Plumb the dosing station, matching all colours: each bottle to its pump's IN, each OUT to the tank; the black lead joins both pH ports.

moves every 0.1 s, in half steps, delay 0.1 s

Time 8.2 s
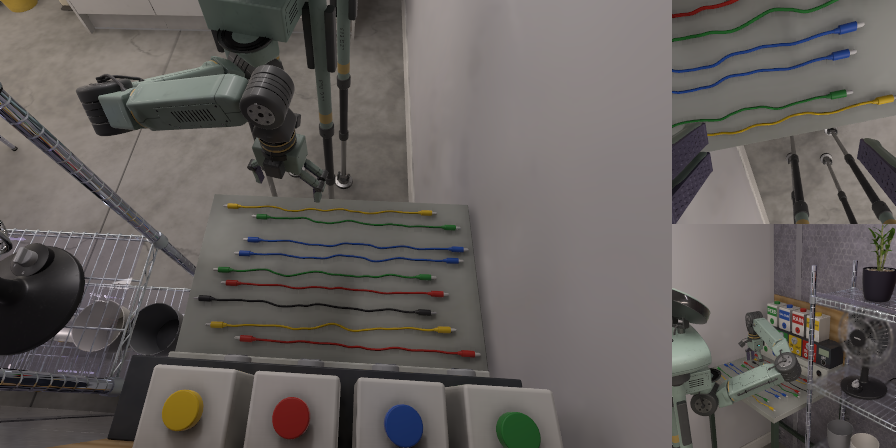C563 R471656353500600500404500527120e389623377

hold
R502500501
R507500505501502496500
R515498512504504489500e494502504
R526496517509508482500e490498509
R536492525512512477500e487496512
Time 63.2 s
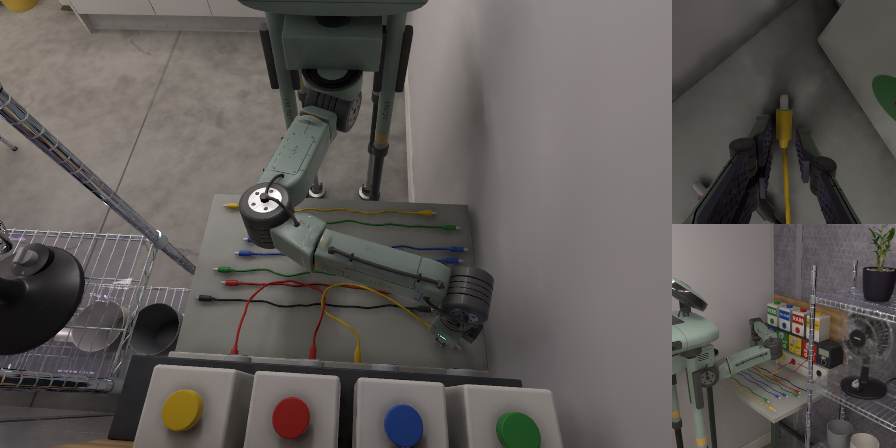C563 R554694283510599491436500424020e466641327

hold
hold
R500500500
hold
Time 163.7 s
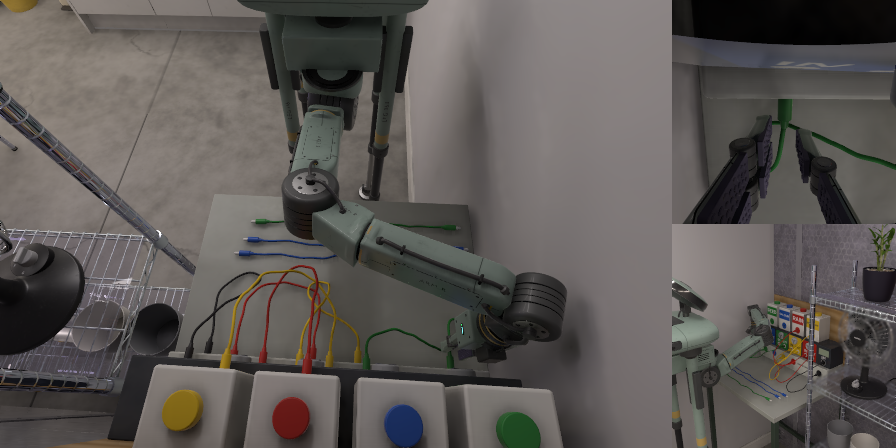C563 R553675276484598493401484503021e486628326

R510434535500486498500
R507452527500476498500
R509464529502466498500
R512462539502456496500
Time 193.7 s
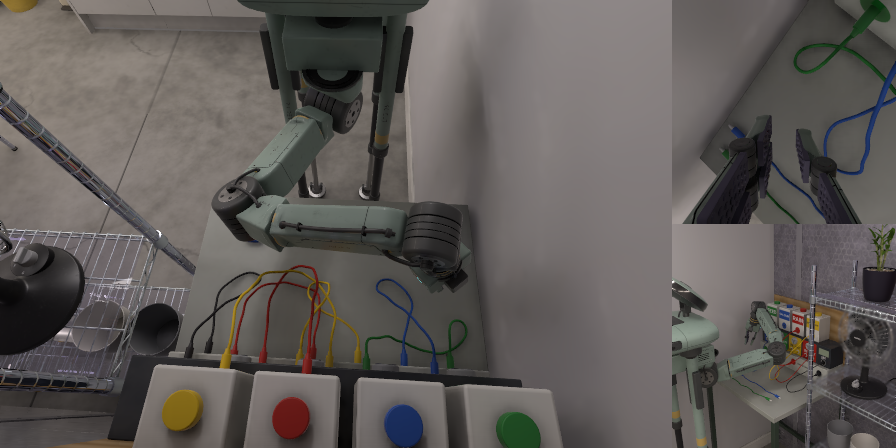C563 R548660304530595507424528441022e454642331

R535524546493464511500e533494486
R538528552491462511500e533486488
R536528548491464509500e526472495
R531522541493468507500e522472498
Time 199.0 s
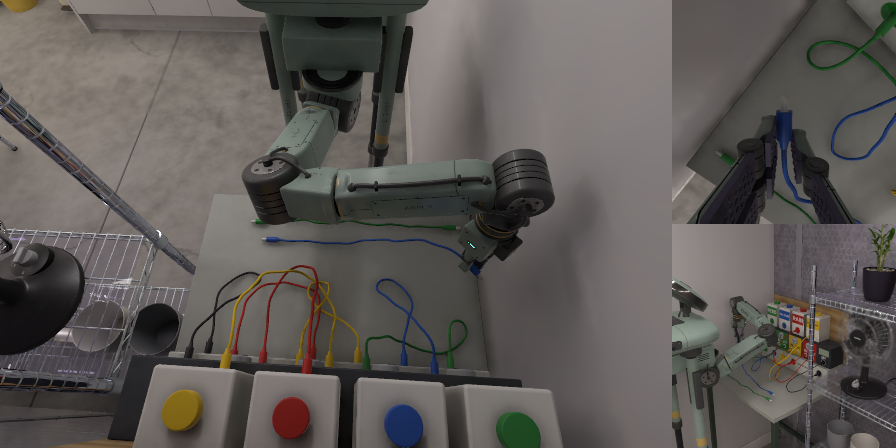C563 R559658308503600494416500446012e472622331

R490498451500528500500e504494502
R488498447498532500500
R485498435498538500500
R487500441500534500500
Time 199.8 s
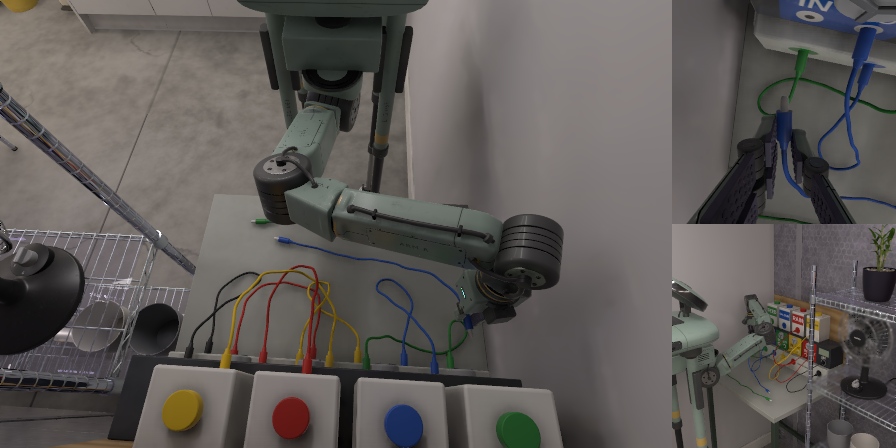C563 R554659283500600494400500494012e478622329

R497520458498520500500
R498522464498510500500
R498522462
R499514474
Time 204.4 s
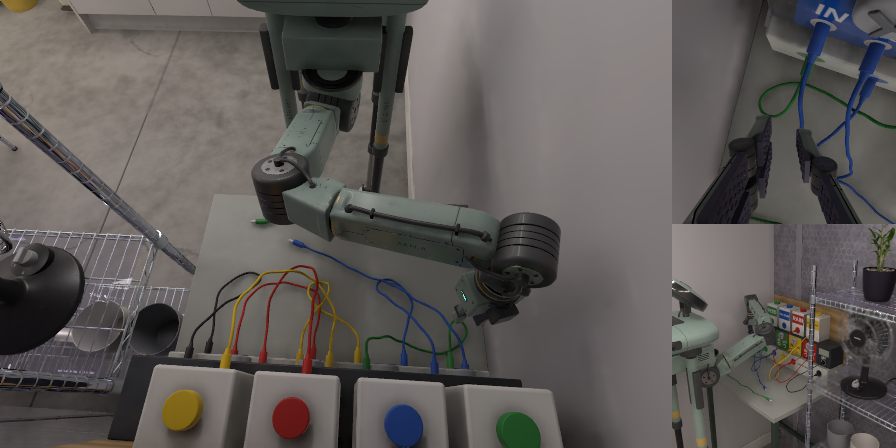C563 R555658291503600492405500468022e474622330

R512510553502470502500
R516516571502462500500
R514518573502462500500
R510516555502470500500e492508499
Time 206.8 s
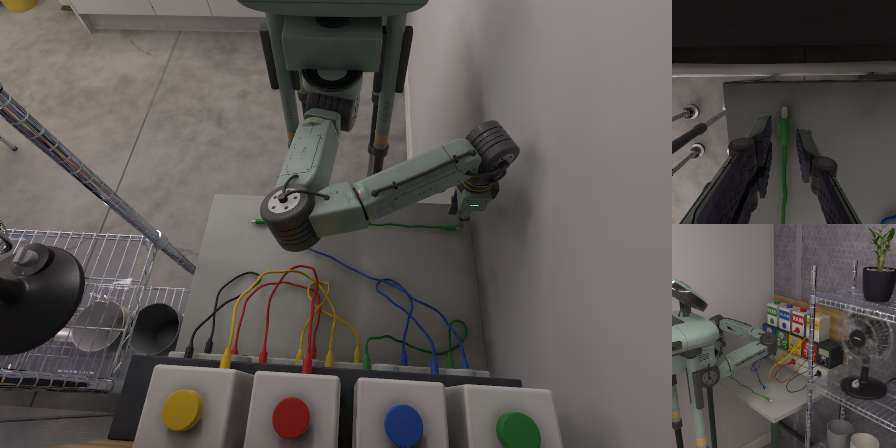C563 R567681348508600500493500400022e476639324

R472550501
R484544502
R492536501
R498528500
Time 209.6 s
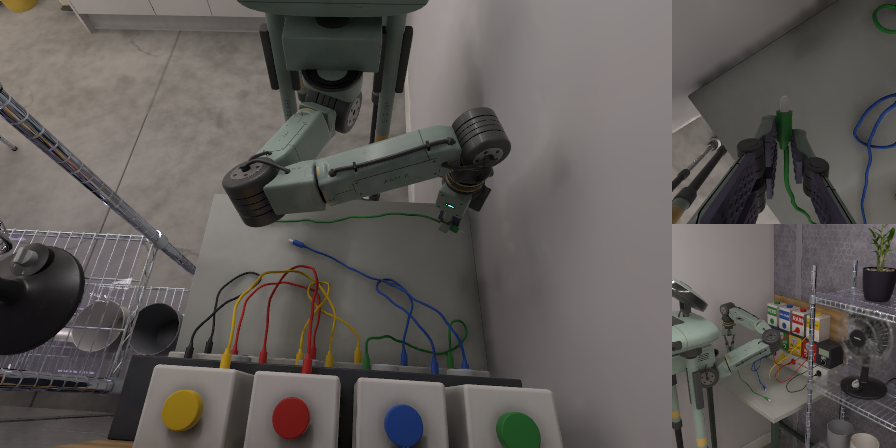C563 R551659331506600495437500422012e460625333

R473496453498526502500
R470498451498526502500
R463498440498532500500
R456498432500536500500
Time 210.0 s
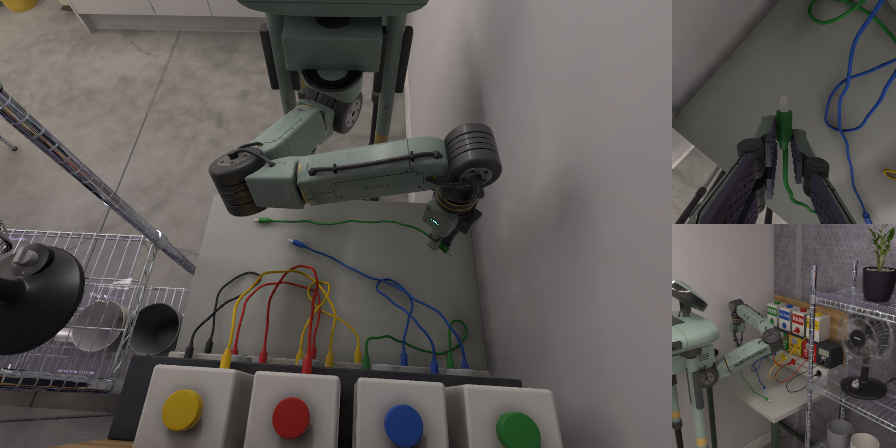C563 R545658320505600494423500437012e456625336

R463498442500530500500
R473498455498524500500
R470498451498528500500e487490511
R461498438500534500500
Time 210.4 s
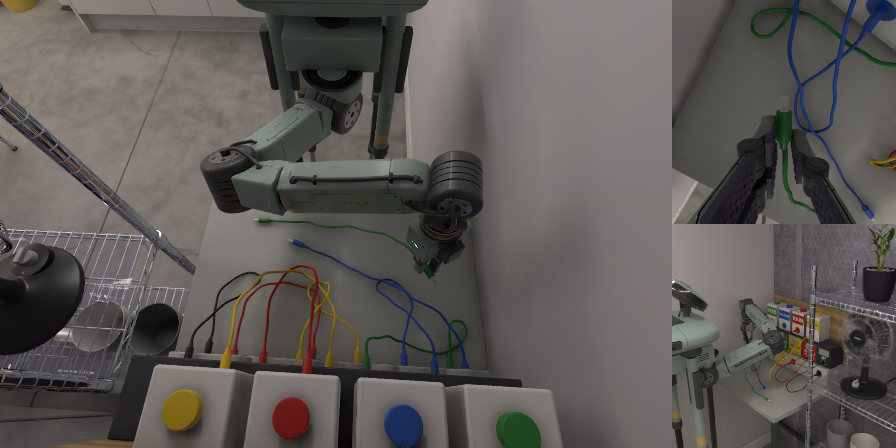C563 R537658308503600493410500455012e452624338

R459498436500534500500
R466500443498528500500
R472500451498526500500
R475502453500526500500
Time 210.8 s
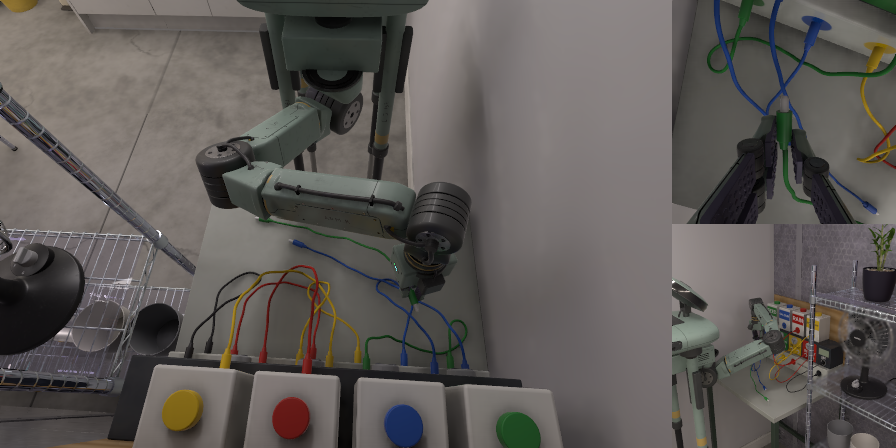C563 R530657296502600493403500475012e451624339

R476510444500528500500e506498497
R477518436498532502500e511498495
R486520445498526500500e513504490
R495520458498516500500e511508491
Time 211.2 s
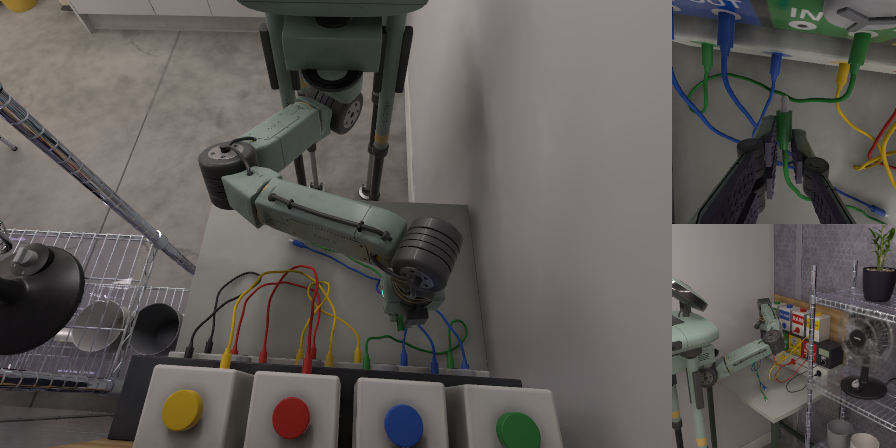C563 R524659285500600493400500496012e453624338

R498520464e513510489
R498522464500502500500e515510488
R499514476
hold
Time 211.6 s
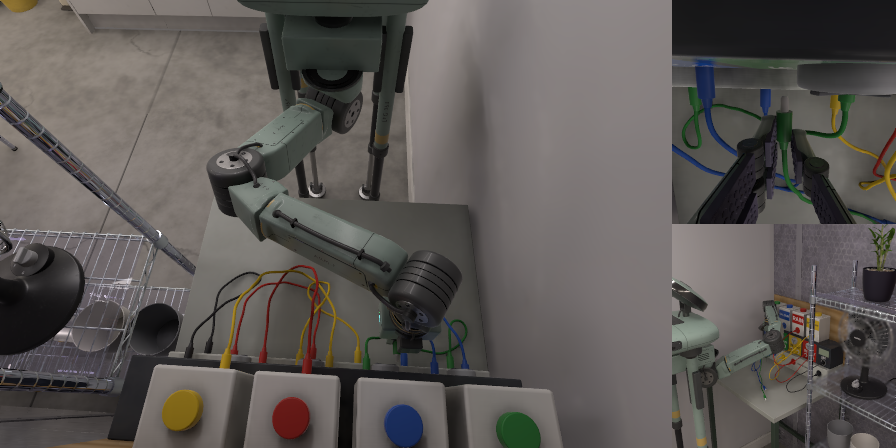C563 R523664276500600493400500504012e456626335

hold
R500500500
hold
R501500490
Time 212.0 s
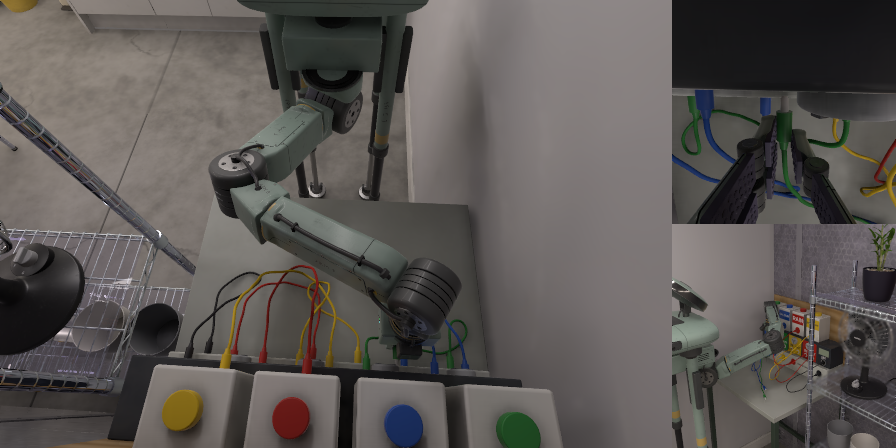C563 R523664275500600492400500504012e456626335

R500500482
R500500482
R500500484498500500500
R498500484496500500500
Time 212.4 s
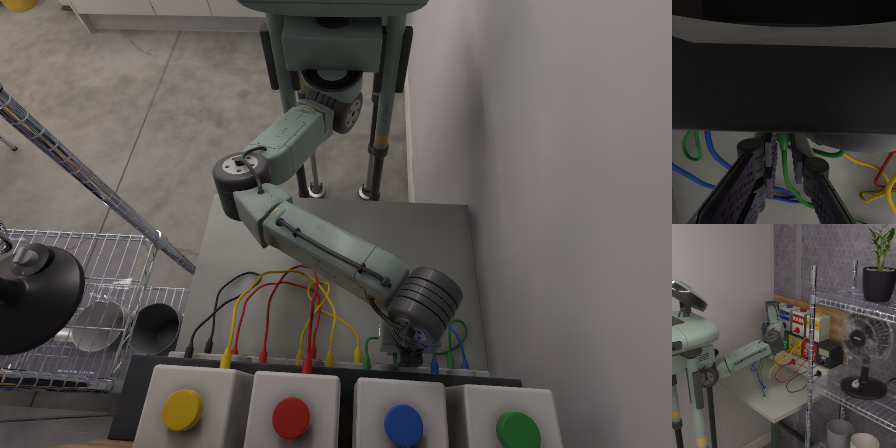C563 R523664272500600493400500504012e458627334

R498502484496500500500
R498502478494502501500
R495504472492502501500
R495504470
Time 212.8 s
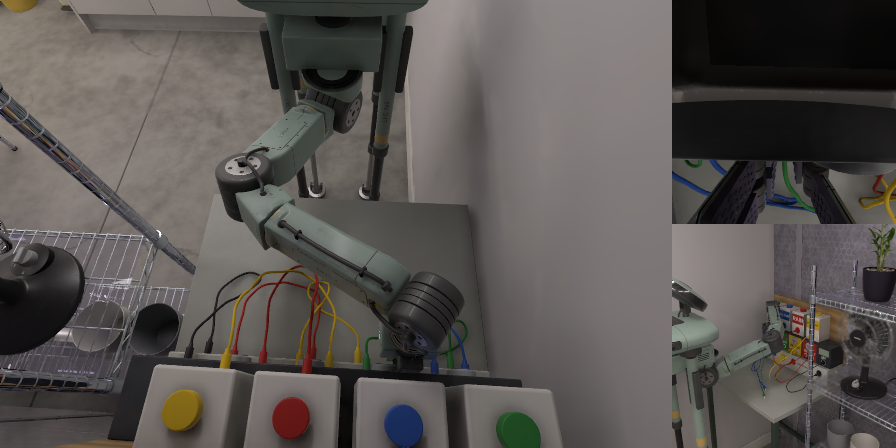C563 R523664270499600491400499504012e459627333

R492504467
R492504467
R493504477
R497502490496502498500
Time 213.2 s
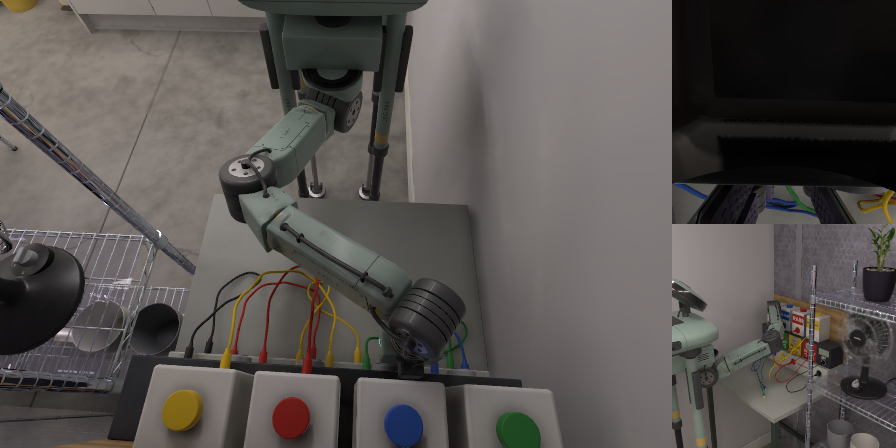C563 R523664268499600492400499503012e460628333

R500500502498502498500
R500500504500502500500
hold
hold
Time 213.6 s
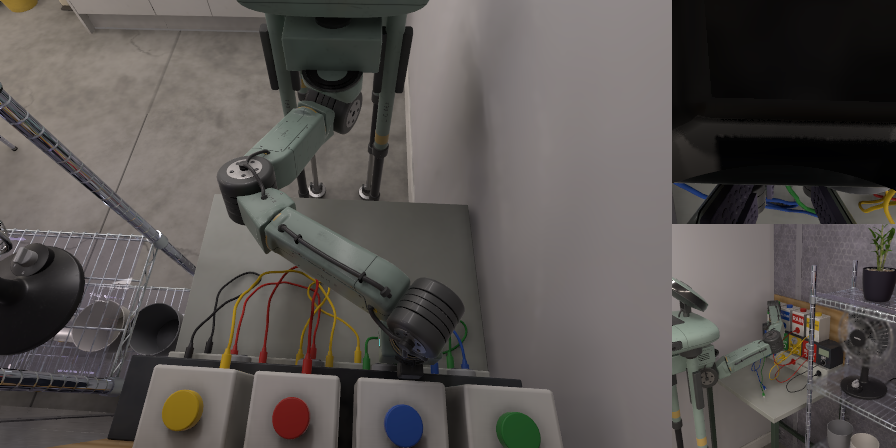C563 R523664268500600492400500504012e459628333

R500500500500500500500
hold
hold
hold
R500500500
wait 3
R500500500500500500510
hold
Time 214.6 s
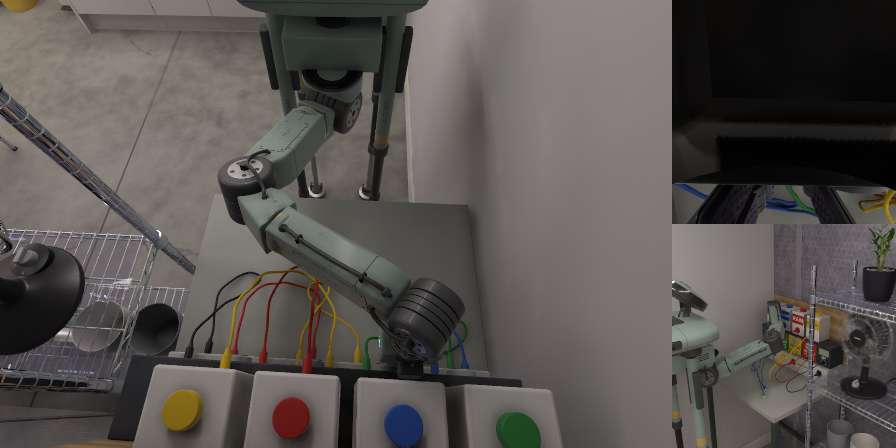C563 R523664268500600492400500504012e460628333

hold
hold
hold
R500492514
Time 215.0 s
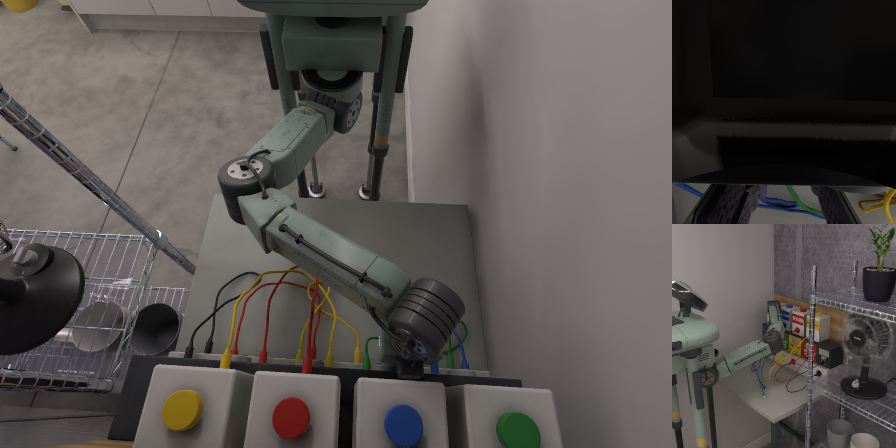C563 R523664268500600492400500504022e460628333

R502478536
R499464563
R497458583e463474530
R486448592502502500500e458466539
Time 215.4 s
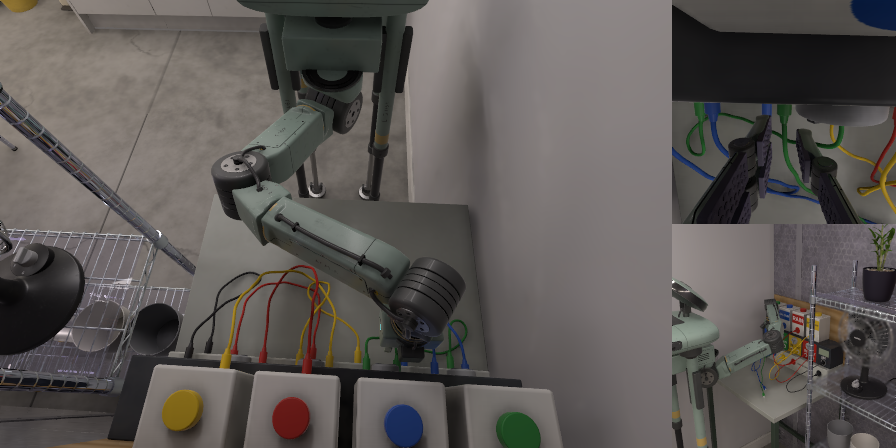C563 R523659278500600491400500504022e454624337

R474434591e457464543
R459422587e455464547
R450416578e459464551
R440422577
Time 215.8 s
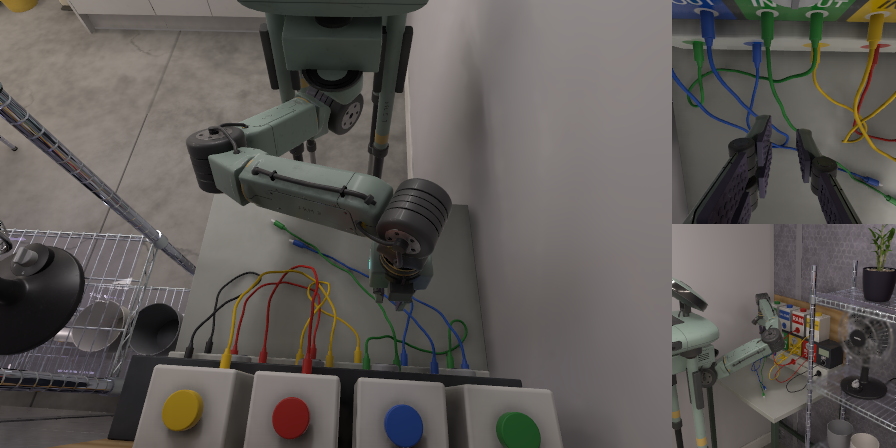C563 R518647295500600491400500504022e446618344

R432438580
R423468583
R415500586e424514575
R418522578e424508593
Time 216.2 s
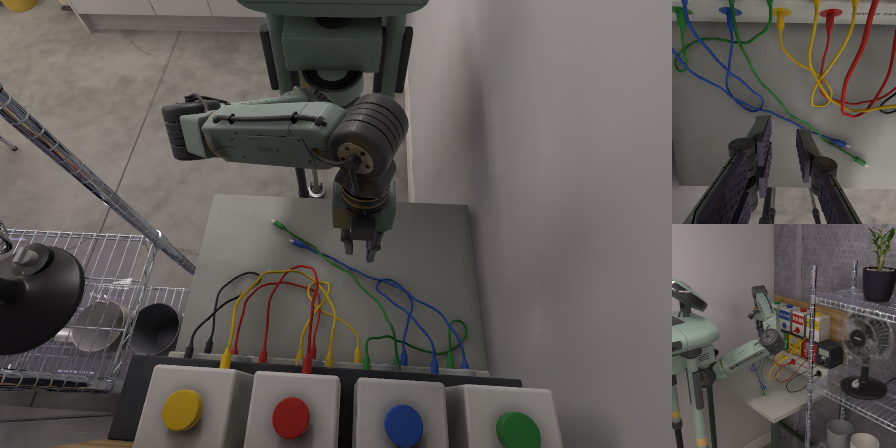C563 R502634314500600491400500504022e430616361

R430528562502502500500e437510585
R454520539
R478510519
hold
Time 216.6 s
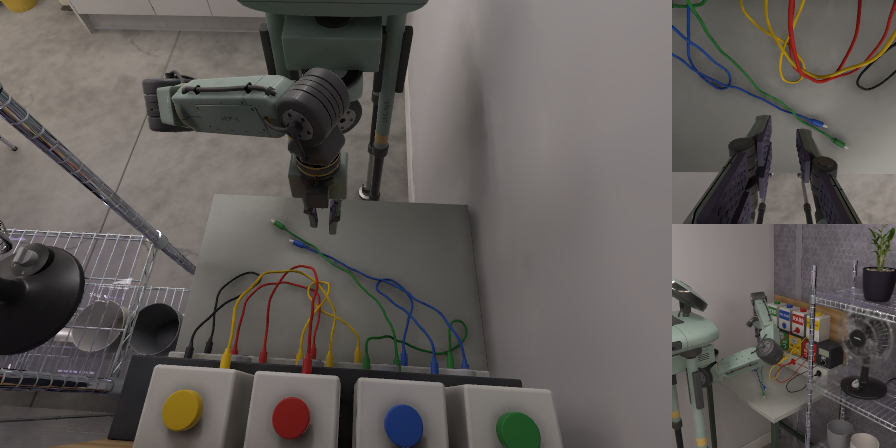C563 R489639325500600491400501505022e421619374

hold
R498502500502502502500
R487508509500518502500
R474514521500536500500
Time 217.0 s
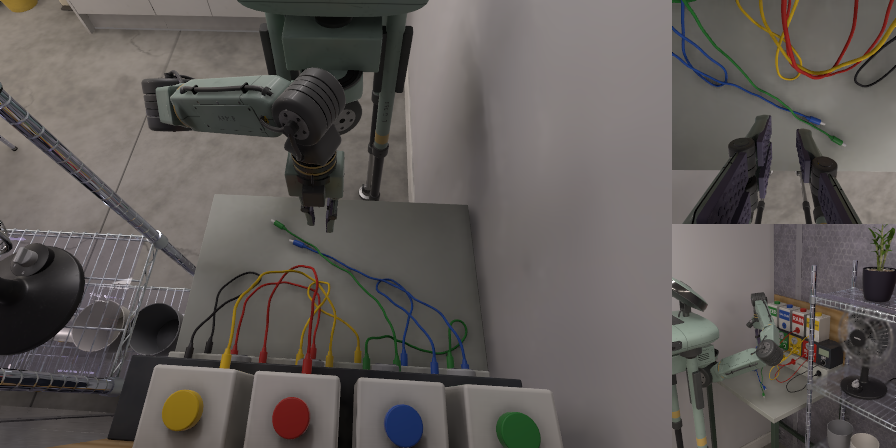C563 R489639326499600492400500507022e421618375

R465520528500548500500
R463524530500552500500
R465526530500554500500e483492564
R465526528502552500500e485492564
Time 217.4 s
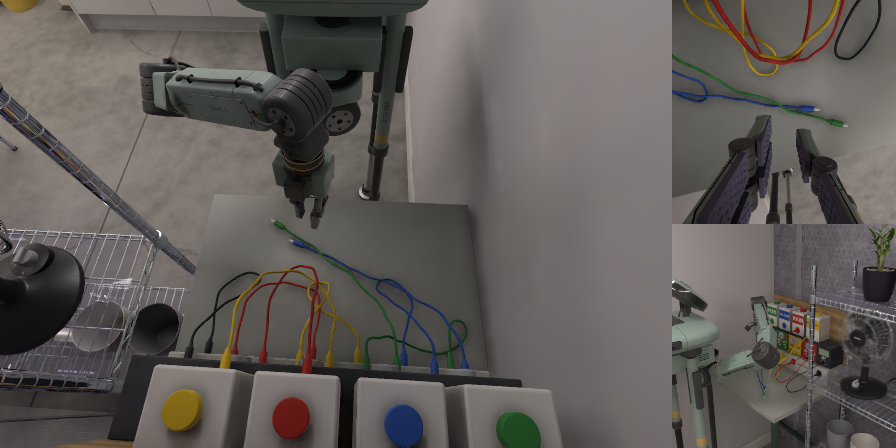C563 R482644332496600492409500542022e416618387

R470526523502546500500
R476526519500540500500
R476530521500544500500e488506540
R470534523500550500500e487510542
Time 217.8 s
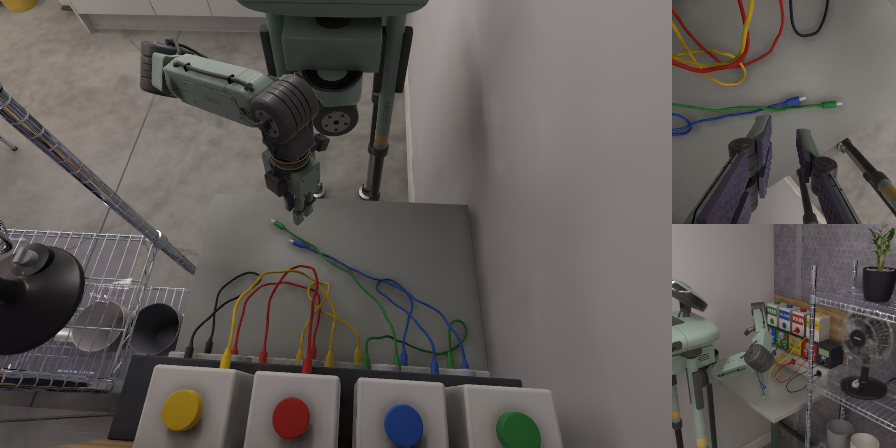C563 R476650337494600494428500569022e414617397

R470538523500552500500
R474538523500550500500
R478534521500544500500e491514531
R480532518500544500500
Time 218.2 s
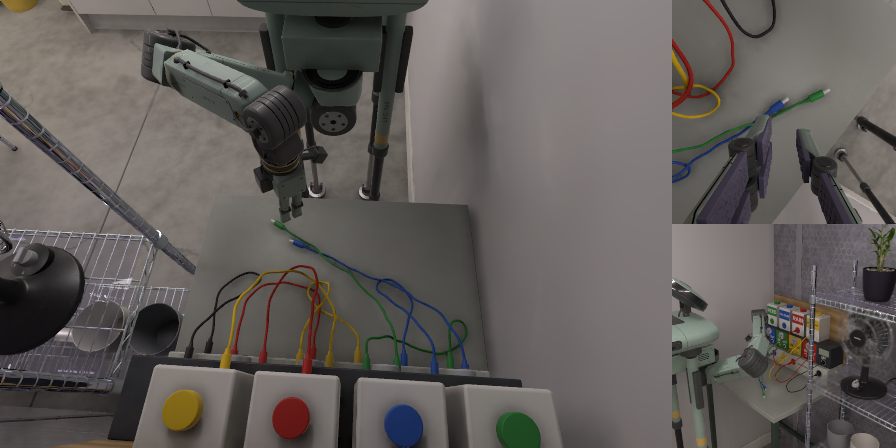C563 R470657341493600496455500589022e412618405

R478536519502546500500
R474538521500552500500
R474540521500552500500
R474540521500552500500
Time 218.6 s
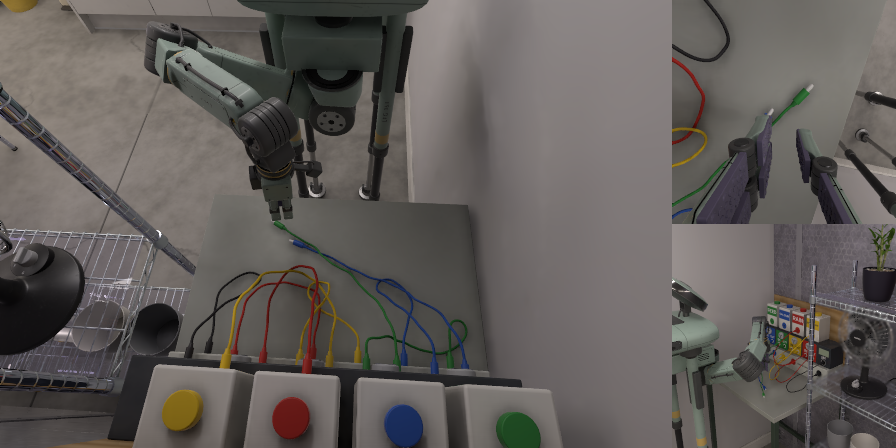C563 R465665345492600499488500599022e412619412

R478536519500546500500e500506536
R482532516500542500500e495518525
R482538516500546500500e492526519
R481542514500548500500
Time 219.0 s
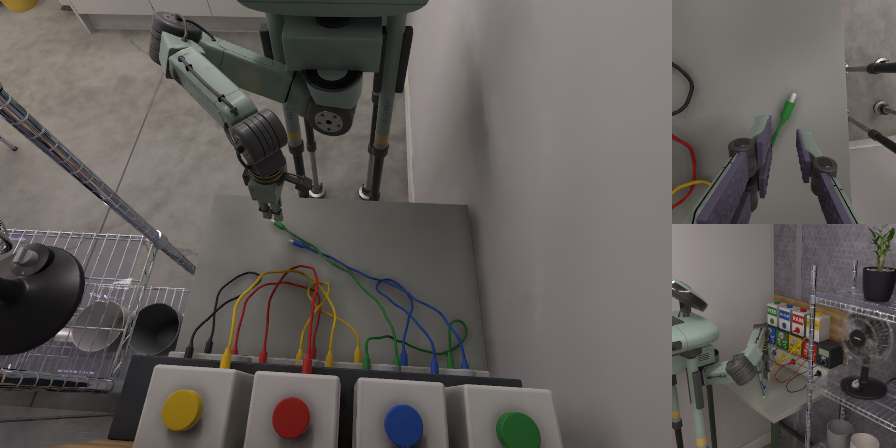C563 R461673349493600502524500597022e411621420

R489540509500538500500
R496530504500524500500
R500516502
hold
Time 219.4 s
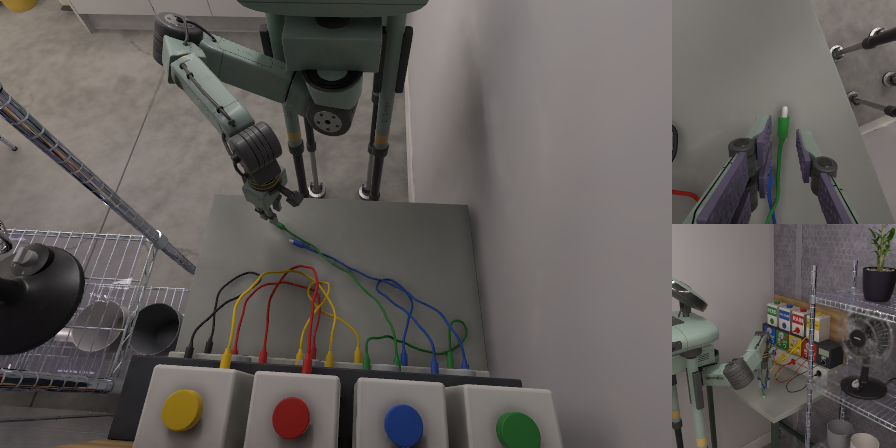C563 R458681351494600504550500586022e411623423

hold
hold
R513522490500506500500
R524542483500512500500
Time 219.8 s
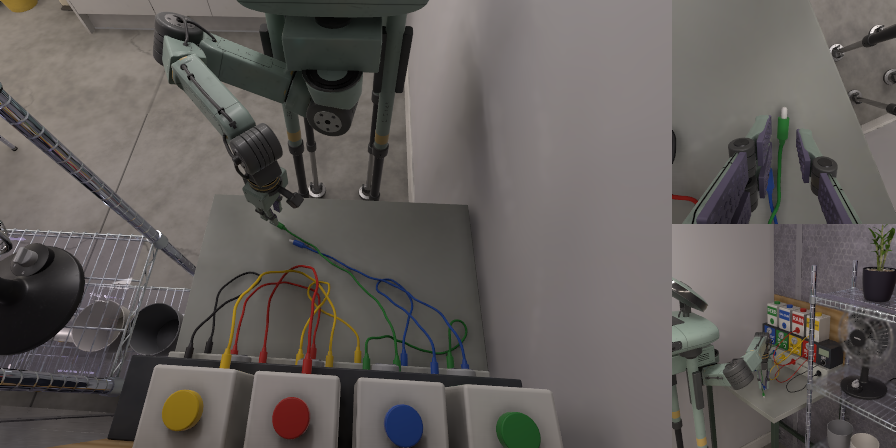C563 R458682351494600504550500586022e411623424

R522550483500510500500
R513544490
R506536497
R502526498
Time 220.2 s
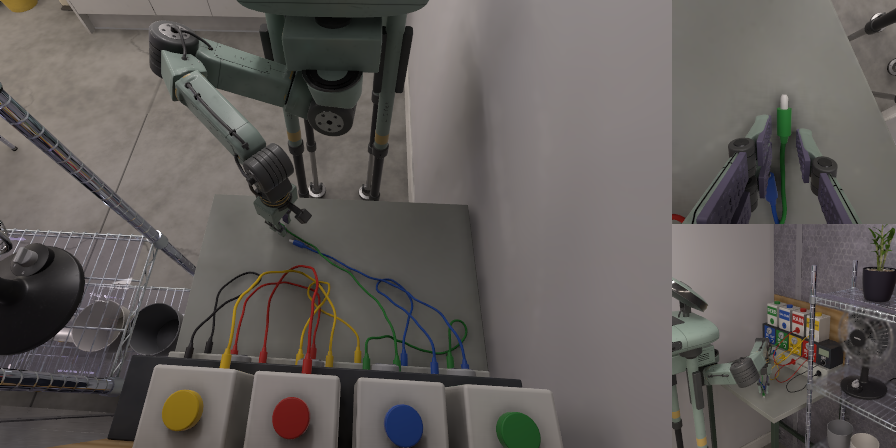C563 R462692348494600505555499583022e410624416

R502514500
hold
R500502500
R500502500500500500478
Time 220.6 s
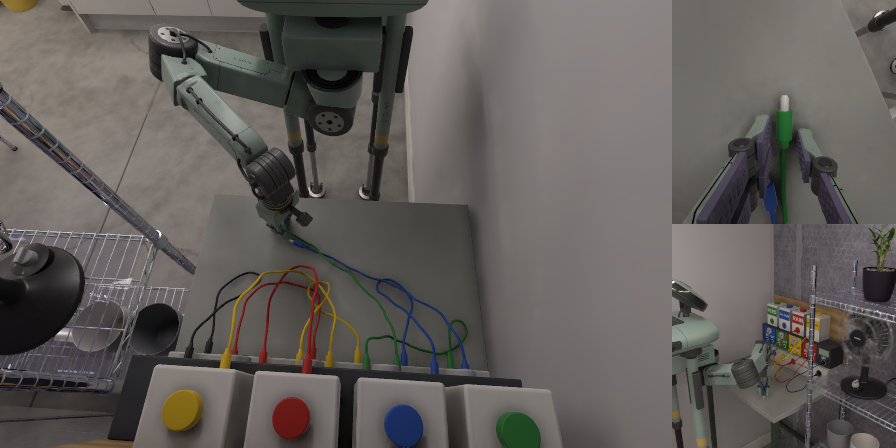C563 R462694348494600504555500583022e410625416

hold
hold
hold
hold
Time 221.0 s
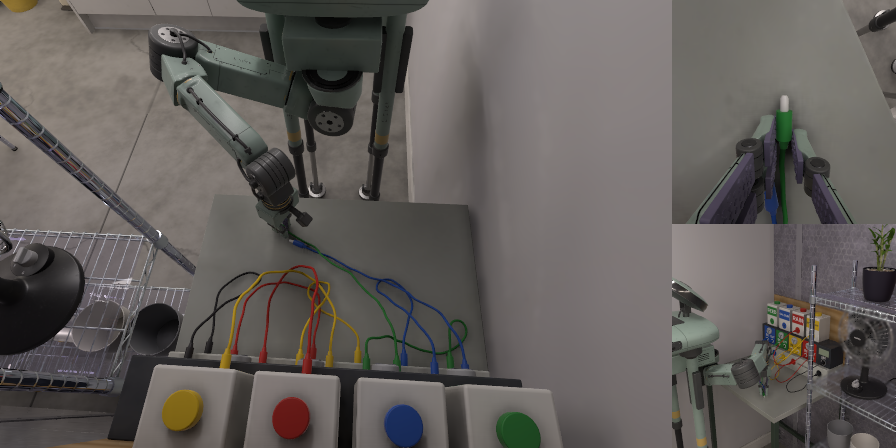C563 R462694348494600504556500583013e410625416

hold
hold
hold
hold
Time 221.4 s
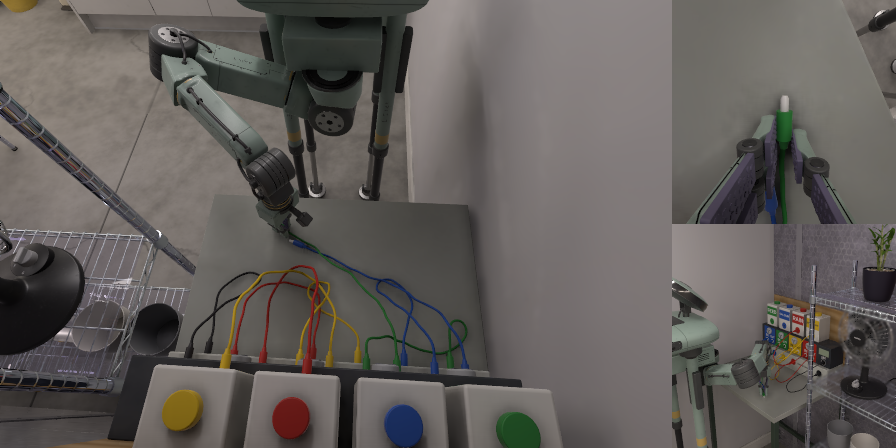C563 R462694348494600504555500583012e410625416

hold
R500474500
R502444498
R504414496
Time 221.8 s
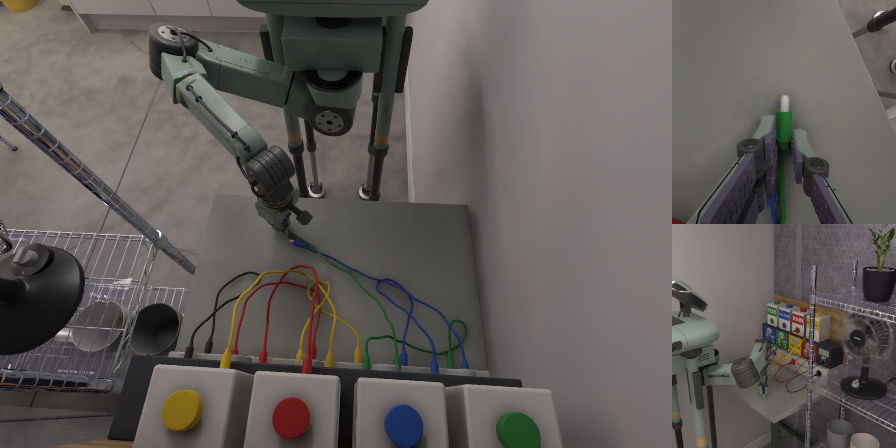C563 R462690348494600504555500583012e410624416

R509398491500498500500e511474489
R524392481500484500500e504486459
R539398470500466500500e502492429
R550408460498454502500e508492411
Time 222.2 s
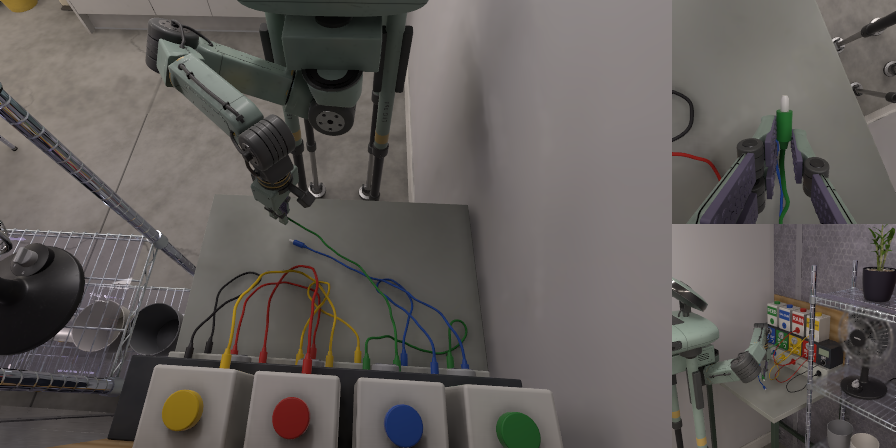C563 R467667345493600502545501589012e412619409

R556414458496448502500e518484405
R561420455496446500500e526476409
R565424451496444500500
R570432446496444500500
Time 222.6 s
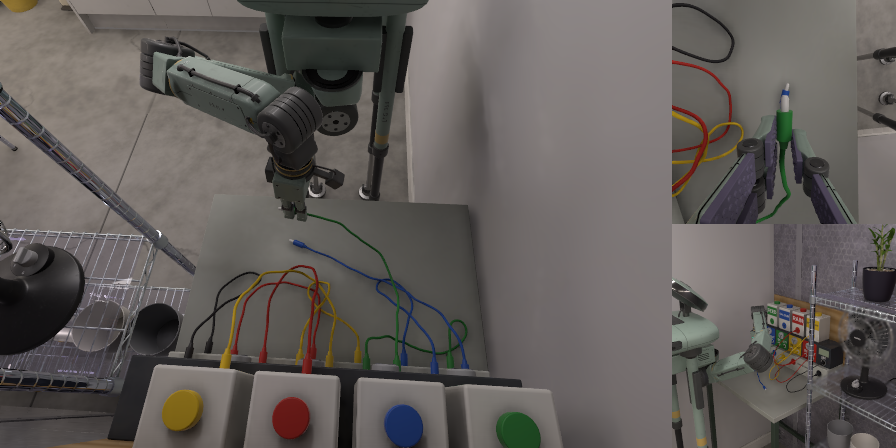C563 R480649335492600497508503600012e417615390

R578440443496444500500
R580454441496446498500
R583464436494446499500e553500401
R585472434494446499500e558506403
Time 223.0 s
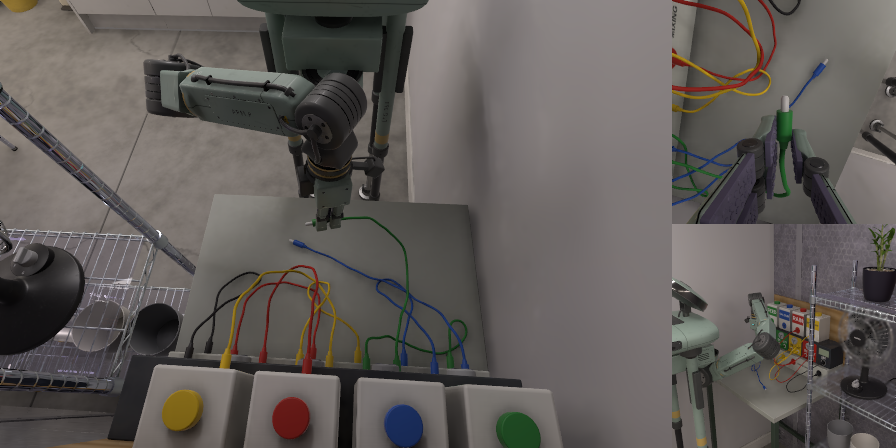C563 R497639323495600492468506595012e427611370

R587476434496444496500e563504413
R587482436496446496500
R587486436494446497500
R589490434496446496500
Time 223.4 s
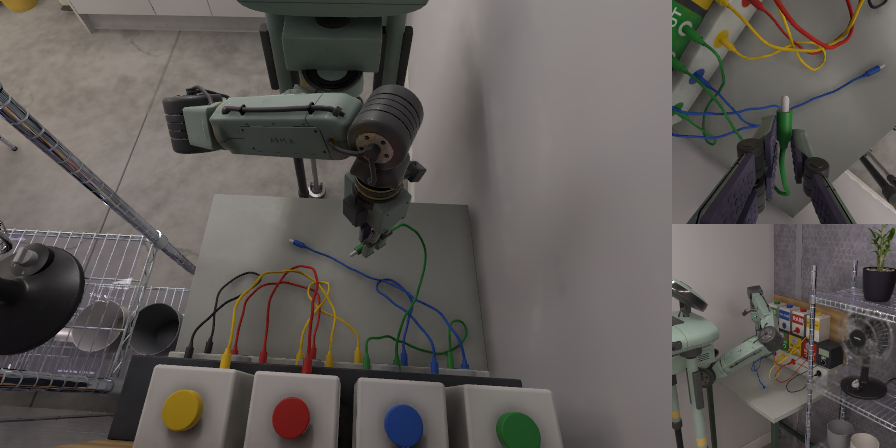C563 R513634311500599489437508577012e438612356

R589490434496446496500
R589490434495446494500
R589490434495446494500e581508451
R585494428497444494500e585508454
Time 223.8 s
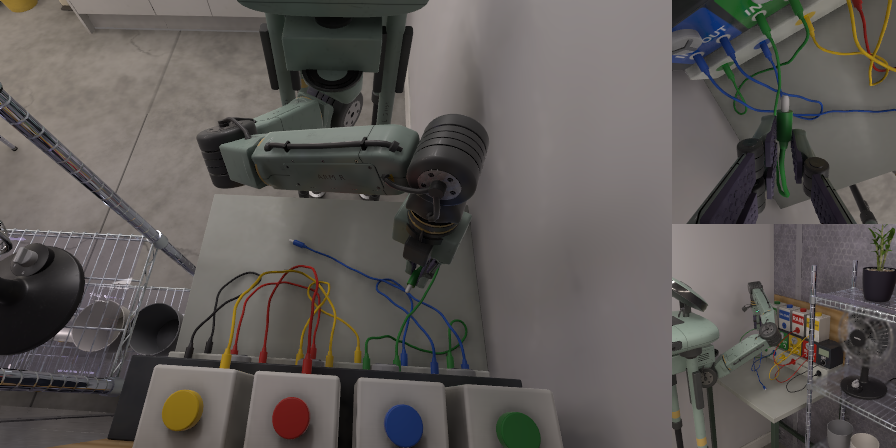C563 R532632297507599489412512547012e455614342

R576496423498446496500e587502464
R550502426498456496500e568502476
R527504435496466496500
R510506443496476496500
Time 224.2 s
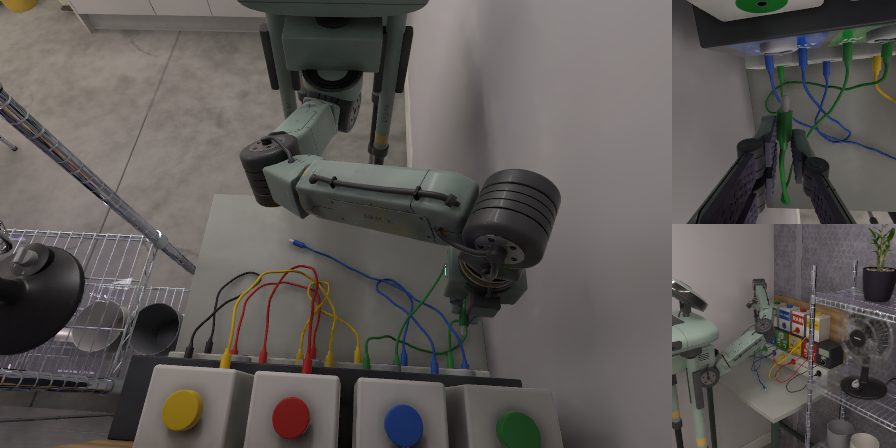C563 R546631280514599492402514509012e475615333

R501510452498486498500
R497510452
R497508454
R497504472
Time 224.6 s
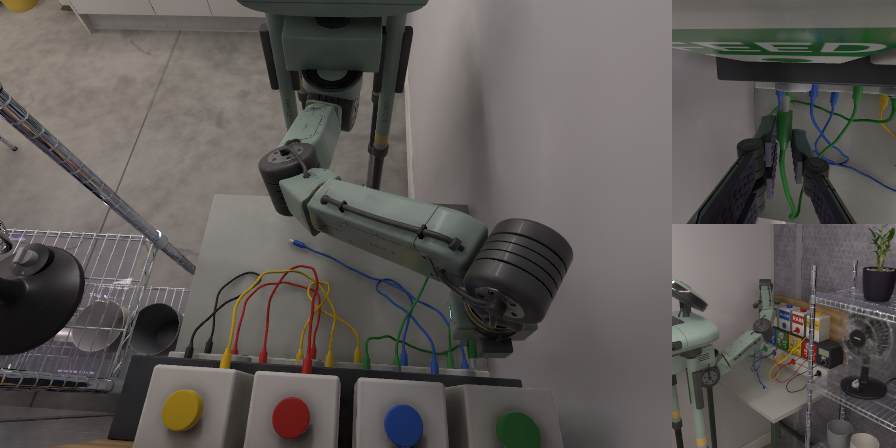C563 R546633271515599493401515503012e480617331

R499502490
hold
R500500500
hold
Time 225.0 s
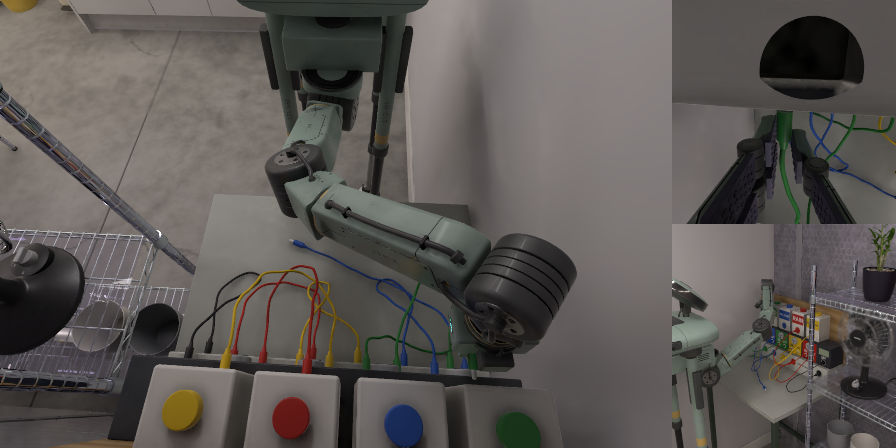C563 R546634269515599492401515503012e483617330

R500500498
R499500490
R500500484498498498500
R500500482
R498500484
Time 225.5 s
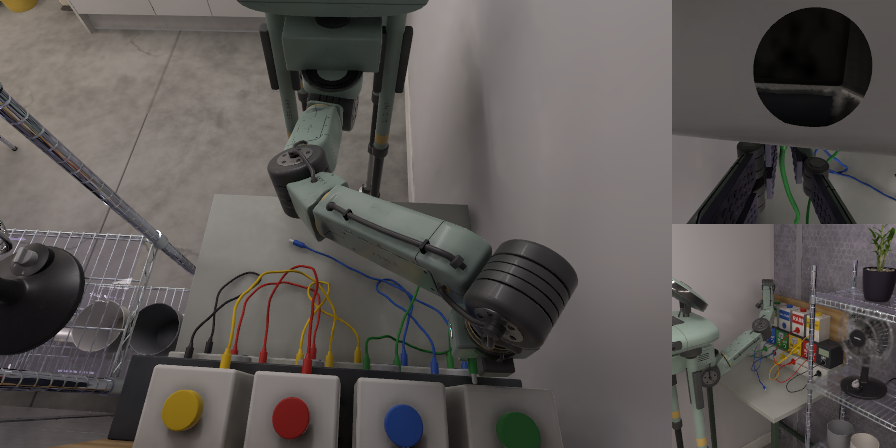C563 R546633266516598491401516502012e484618330

R498500484
R498502484498502500500
R498502478494502501500
R495504470492502501500
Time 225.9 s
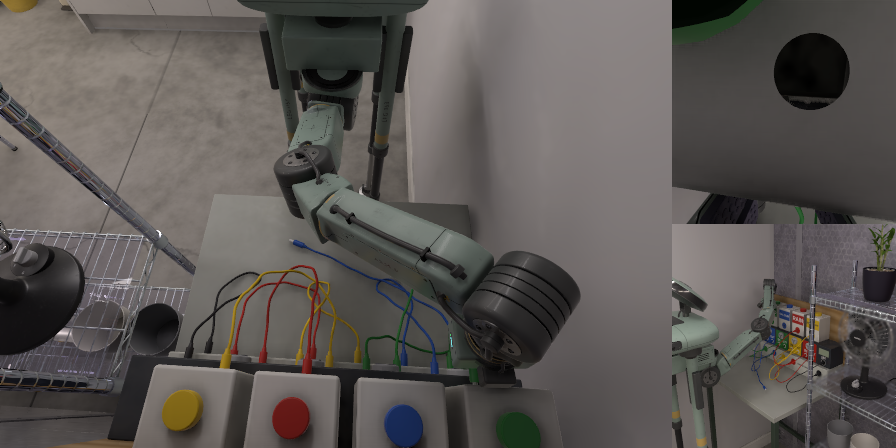C563 R546633264516598491401516503012e487618330

R492504469
R490506465492502499500
hold
R493504477
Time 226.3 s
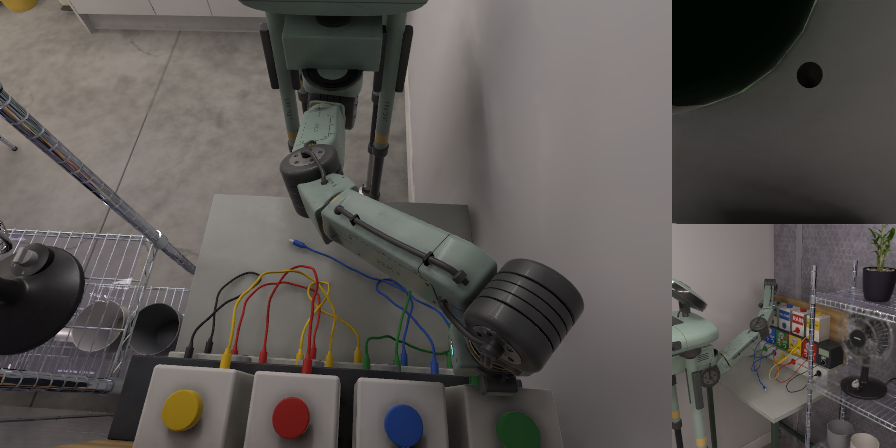C563 R545633262516598491401516502012e488618330

R497504490498502500500e496492504
R502502502500502500500
R500502504
hold
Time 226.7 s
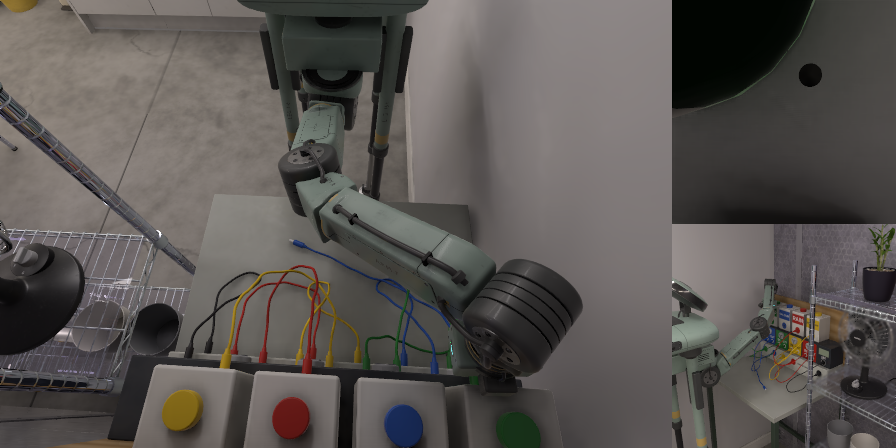C563 R546633262516598491401516502012e487617330

R500500502502500500500
hold
hold
R500502502502500500510
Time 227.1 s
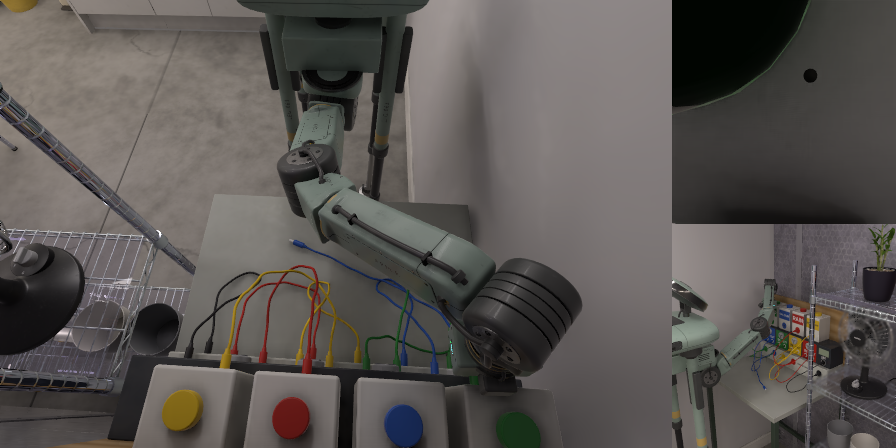C563 R546633262516598491401516502012e487617330

hold
hold
hold
R501498506
